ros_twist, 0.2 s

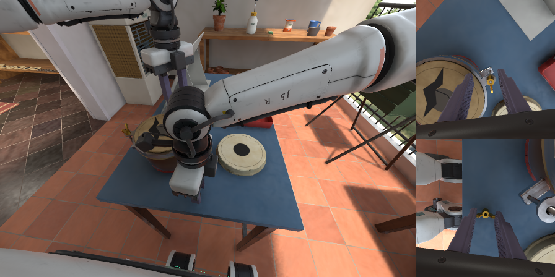R 303 61 30, 0 0 -100, 100 -8 0, 33. L 534 166 150, 0 0 -100, 83 -56 0, 45. Base. Head 8 46. Camera 150 11 405, 69 10 -72, 14 -99 0

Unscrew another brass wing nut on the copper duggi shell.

right_twist: {linear: {x: 0.000, y: 0.000, z: 0.000}, angular: {x: 0.00, y: 0.00, z: 0.00}}
right_gripper: {position: 0.023}
left_twist: {linear: {x: -0.021, y: 0.074, z: 0.005}, angular: {x: 0.00, y: 0.00, z: 0.00}}
left_gripper: {position: 0.045}
cmd_vel: {linear: {x: 0.000, y: 0.000}, angular: {z: 0.00}}
head: {pan: 0.00, tilt: 0.00}
